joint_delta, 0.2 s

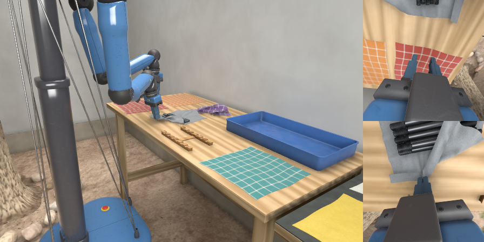R joints -45 -1 100 -9 -90 33, 376 30 29, 22 0 -98, 19 -98 4, 3. L joints -1 6 108 0 -114 -90, 457 212 111, -1 0 -100, -100 0 1, 32. Torso joints 735. Base. Camera -263 -1201 478, 52 79 -32, 84 -54 1

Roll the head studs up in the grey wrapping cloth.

R489493504496504521503 B500500500
